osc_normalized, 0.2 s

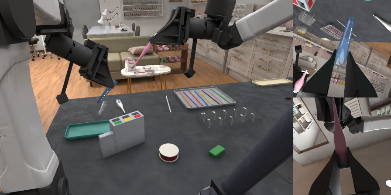R 364 10 277, 11 99 11, -98 9 18, 18. L 387 149 152, 14 -80 -58, 91 34 -24, 22. Camera -164 184 367, 87 -24 -43, -28 -96 -3

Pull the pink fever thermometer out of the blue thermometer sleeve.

[-0.036, 0.046, -0.023, -0.089, 0.026, -0.112, 0.62, 0.067, 0.074, -0.030, 0.092, 0.069, 0.184, 0.52]
